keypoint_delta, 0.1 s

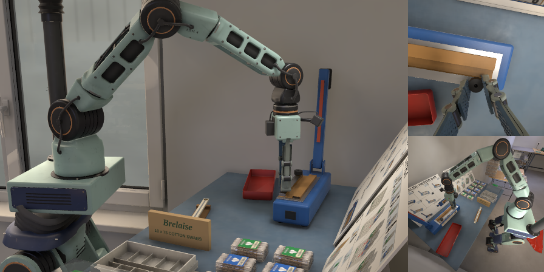R 211 362 1130, 1 100 -1, -1 -1 -100, 24. Base. Camera 463, 0 20 98, 100 1 0

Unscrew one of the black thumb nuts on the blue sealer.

R500499501500501513500499483 B500500500
